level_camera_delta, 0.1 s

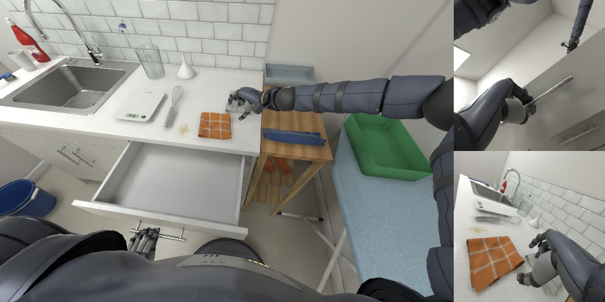R 35 423 506, -40 89 20, -54 -41 73, 41, tips 15 8 124, 15 85 125, 7 43 74, -10 40 66, -21 39 59. L -248 617 91, 15 21 97, -4 98 -21, 0, tips 17 -42 123, 22 -51 124, 7 -47 124, -12 -52 121, -27 -58 109. Base. Head 9 54. Camera 1420, 0 81 58, 100 0 0

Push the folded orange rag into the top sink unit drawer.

R487502503501510497499i500500500m500500500r500500500l500500500 L501497498500500499500t505463478i498520489m498508495r500503498l500504499 B500500500
